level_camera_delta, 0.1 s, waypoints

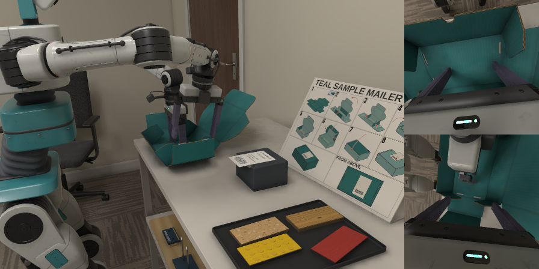R -46 360 1057, -20 98 7, 91 16 38, 128. L -115 448 1180, 0 100 0, -36 0 93, 127. Base. Camera 462, -2 33 95, 100 5 0

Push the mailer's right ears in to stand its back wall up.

R482504492500501498499 L500519500500500500501 B500500501
